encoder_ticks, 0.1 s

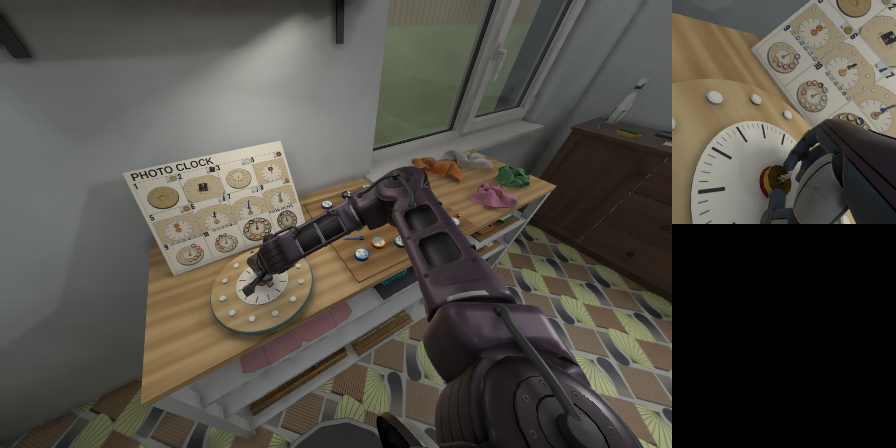R joints 90 33 -116 107 39 -51 81, 523 -45 36, 3 0 -100, 95 31 3, 12, tips 14 22 90, 14 56 91, 5 37 60, -8 34 53, -18 33 48. Torso joints 606. Base. Camera 124 -43 553, 64 -37 -67, -50 -87 0
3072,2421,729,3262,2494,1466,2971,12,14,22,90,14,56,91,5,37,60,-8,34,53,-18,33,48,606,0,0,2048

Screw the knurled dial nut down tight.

3034,2348,769,3254,2491,1210,3232,0,14,24,89,15,52,90,5,36,59,-9,34,53,-18,33,47,608,0,0,2048
